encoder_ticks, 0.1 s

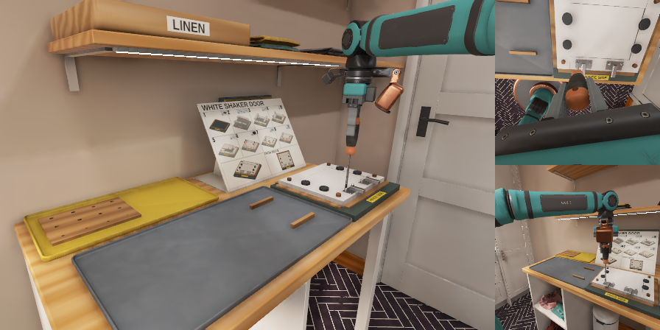R joints -1 -5 93 0 92 131, 599 9 217, 1 0 -100, 76 -64 1, 31. Base. Camera -92 430 352, 94 -18 -30, -19 -98 1
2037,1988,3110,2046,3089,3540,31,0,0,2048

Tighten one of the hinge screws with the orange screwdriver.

2040,1991,3110,2049,3092,3929,26,0,0,2048
